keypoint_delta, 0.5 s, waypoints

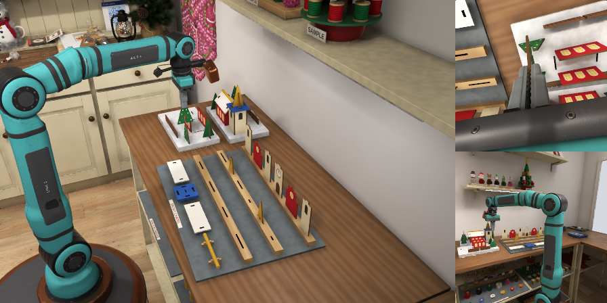R -175 709 1429, -1 100 0, -39 0 92, 3. Base. Camera 893, -1 54 84, 100 2 0

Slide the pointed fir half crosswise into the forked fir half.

R497512500503500505507500496 B500500500
